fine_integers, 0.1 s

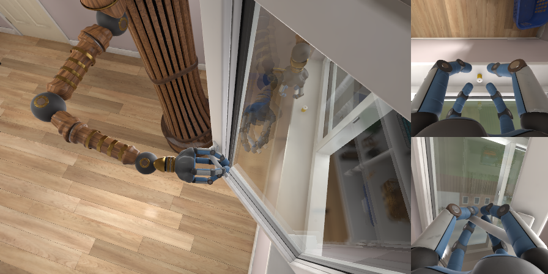R 841 -136 435, 51 85 -14, -64 48 60, 14, tips 0 -16 179, 17 0 179, 0 17 179, -17 1 179. L 586 447 170, 8 8 -99, -100 1 -8, 54, tips 0 37 179, 37 0 179, 0 -37 178, -37 0 179. Camera 1036 -262 1247, -38 14 -91, 48 87 -6
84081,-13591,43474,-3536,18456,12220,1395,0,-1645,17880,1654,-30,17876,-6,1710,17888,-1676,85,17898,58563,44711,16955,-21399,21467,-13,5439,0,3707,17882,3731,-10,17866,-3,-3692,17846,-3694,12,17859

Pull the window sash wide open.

85556,-18816,43546,-4317,18573,12372,29,0,-1200,17668,1686,-24,17893,0,1672,17906,-1181,-614,17697,58592,44662,16963,-21391,21481,-20,5435,0,3711,17878,3773,-10,17865,-3,-3704,17842,-3706,12,17855
